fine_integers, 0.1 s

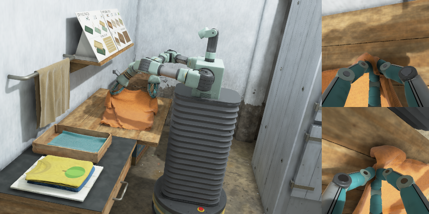R 373 -123 905, -10 28 -95, 4 96 28, 0, tips 0 -8 147, 5 6 148, -6 5 147. L 665 -68 905, 59 16 -79, 39 -91 11, 0, tips 0 9 148, 5 -5 148, -5 -5 148. Base. Camera 106 1920 1593, 9 -93 -35, -98 -14 11
37298,-12285,90514,-403,-30051,-4311,0,0,-838,14710,454,562,14771,-611,500,14740,66456,-6809,90482,-28777,-6461,-10035,0,0,875,14786,518,-513,14795,-479,-479,14827,0,0,0

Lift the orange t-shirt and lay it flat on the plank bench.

37338,-12668,90136,-171,-30153,-4421,3803,0,1936,12788,-2694,-1557,11649,2689,-1534,11686,66584,-7273,90016,-28823,-6218,-9874,4160,0,-2143,12727,-2725,1583,11654,2944,1642,11570,-1,17,0
